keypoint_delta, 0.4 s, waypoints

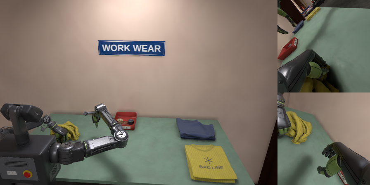R -337 827 1385, -4 99 9, -43 -10 90, 44, tips 15 17 124, 21 76 125, 4 76 125, -12 77 122, -27 78 109. L -600 967 1332, -1 100 -1, -100 -1 7, 0, tips 15 -37 125, 21 -53 126, 2 -49 125, -12 -47 122, -28 -49 110. Base. Camera 994, 0 37 93, 100 0 0

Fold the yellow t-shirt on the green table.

R500500500498499503502500495t500500500i500500500m500500500r500500500l500500500 L489482465499499501499499502t504465483i498520491m503509495r500500500l500499500 B500500500
